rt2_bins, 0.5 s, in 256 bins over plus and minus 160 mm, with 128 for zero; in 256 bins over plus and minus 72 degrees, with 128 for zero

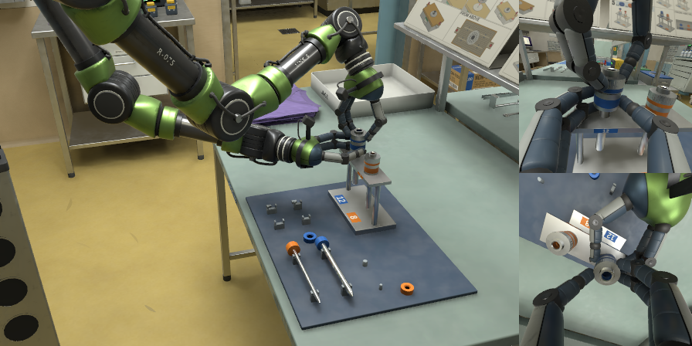R 665 -180 201, 0 1 -100, -30 96 1, 30, tips 0 -23 145, 12 23 146, -12 24 146. L 661 -174 162, 93 -37 0, -37 -93 -1, 24, tips 0 25 145, 12 -21 146, -12 -12 146. Base. Camera -81 -1025 735, 43 75 -50, 86 -51 -2

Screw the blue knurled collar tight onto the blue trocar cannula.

0 128 128 128 129 128 186 185 128 122 128 128 134 129 128 134 129 128 128 128 128 128 128 237 128 125 126 128 131 127 128 130 127 128 128 128
